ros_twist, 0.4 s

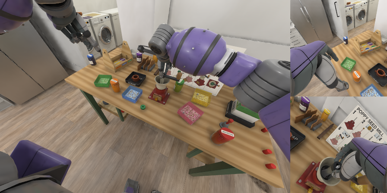R 582 71 183, -2 -6 -100, 99 -13 -2, 22, tips 15 27 124, 24 63 126, 5 65 125, -10 43 56. L 428 329 357, 32 -12 -94, -36 -93 -1, 44, tips 15 -6 124, 15 -87 125, 6 -43 74, -10 -40 66. Base. Head 18 49. Camera 138 24 502, 62 21 -76, 31 -95 0

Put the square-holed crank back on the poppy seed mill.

right_twist: {linear: {x: 0.000, y: 0.000, z: -0.019}, angular: {x: 0.00, y: 0.00, z: 0.00}}
right_gripper: {position: 0.007}
right_thumb: {thumb_x: 0.000, thumb_y: 0.000, thumb_z: 0.000}
right_index: {index_x: 0.000, index_y: 0.000, index_z: 0.000}
right_middle: {middle_x: 0.000, middle_y: 0.000, middle_z: 0.000}
right_ring: {ring_x: 0.000, ring_y: 0.000, ring_z: 0.000}
left_twist: {linear: {x: 0.000, y: 0.000, z: 0.000}, angular: {x: 0.00, y: 0.00, z: 0.00}}
left_gripper: {position: 0.044}
left_thumb: {thumb_x: 0.000, thumb_y: 0.000, thumb_z: 0.000}
left_index: {index_x: 0.000, index_y: 0.000, index_z: 0.000}
left_middle: {middle_x: 0.000, middle_y: 0.000, middle_z: 0.000}
left_ring: {ring_x: 0.000, ring_y: 0.000, ring_z: 0.000}
cmd_vel: {linear: {x: 0.000, y: 0.000}, angular: {z: 0.000}}
head: {pan: 0.00, tilt: 0.00}
